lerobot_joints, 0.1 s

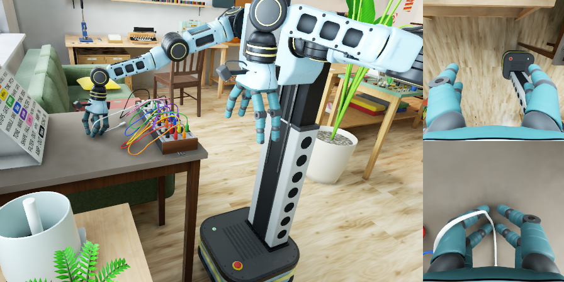R joints 62 6 -10 12 19 -64 55, 650 -262 18, 19 9 -98, 47 -88 1, 12, tips 18 -15 131, 19 14 131, -19 11 130, -19 -10 129. L joints 90 88 -77 122 -83 101 -55, 368 362 291, 0 0 -100, 0 -100 0, 112, tips 19 66 131, 19 -66 131, -19 -66 131, -19 66 131. Torso joints 758. Base. Camera 701 816 525, -42 -78 -46, -90 43 8
{"right_j1.pos": 62.3, "right_j2.pos": 5.8, "right_j3.pos": -9.9, "right_j4.pos": 11.8, "right_j5.pos": 18.7, "right_j6.pos": -63.6, "right_j7.pos": 55.3, "right_grip.pos": 11, "right_thumb_x.pos": 18.2, "right_thumb_y.pos": -14.6, "right_thumb_z.pos": 131.2, "right_index_x.pos": 18.6, "right_index_y.pos": 13.8, "right_index_z.pos": 131.0, "right_middle_x.pos": -18.6, "right_middle_y.pos": 10.5, "right_middle_z.pos": 129.6, "right_ring_x.pos": -18.6, "right_ring_y.pos": -9.8, "right_ring_z.pos": 129.4, "left_j1.pos": 90.1, "left_j2.pos": 88.1, "left_j3.pos": -77.5, "left_j4.pos": 122.4, "left_j5.pos": -83.1, "left_j6.pos": 100.7, "left_j7.pos": -55.0, "left_grip.pos": 100, "left_thumb_x.pos": 18.6, "left_thumb_y.pos": 66.1, "left_thumb_z.pos": 131.0, "left_index_x.pos": 18.6, "left_index_y.pos": -66.1, "left_index_z.pos": 131.0, "left_middle_x.pos": -18.6, "left_middle_y.pos": -66.1, "left_middle_z.pos": 131.0, "left_ring_x.pos": -18.6, "left_ring_y.pos": 66.1, "left_ring_z.pos": 131.0, "t1.pos": 757.6, "forward.pos": 0.0, "left.pos": 0.0, "turn_left.pos": 0.0}

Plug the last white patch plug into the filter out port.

{"right_j1.pos": 62.5, "right_j2.pos": 5.4, "right_j3.pos": -10.4, "right_j4.pos": 11.4, "right_j5.pos": 18.1, "right_j6.pos": -64.0, "right_j7.pos": 57.0, "right_grip.pos": 13, "right_thumb_x.pos": 18.2, "right_thumb_y.pos": -16.1, "right_thumb_z.pos": 130.7, "right_index_x.pos": 18.6, "right_index_y.pos": 14.1, "right_index_z.pos": 131.1, "right_middle_x.pos": -18.6, "right_middle_y.pos": 17.2, "right_middle_z.pos": 131.4, "right_ring_x.pos": -18.6, "right_ring_y.pos": -20.3, "right_ring_z.pos": 131.4, "left_j1.pos": 90.2, "left_j2.pos": 88.2, "left_j3.pos": -77.4, "left_j4.pos": 122.5, "left_j5.pos": -83.0, "left_j6.pos": 100.8, "left_j7.pos": -55.0, "left_grip.pos": 100, "left_thumb_x.pos": 18.6, "left_thumb_y.pos": 66.1, "left_thumb_z.pos": 131.0, "left_index_x.pos": 18.6, "left_index_y.pos": -66.1, "left_index_z.pos": 131.0, "left_middle_x.pos": -18.6, "left_middle_y.pos": -66.1, "left_middle_z.pos": 131.0, "left_ring_x.pos": -18.6, "left_ring_y.pos": 66.1, "left_ring_z.pos": 131.0, "t1.pos": 757.4, "forward.pos": 0.0, "left.pos": 0.0, "turn_left.pos": 0.0}
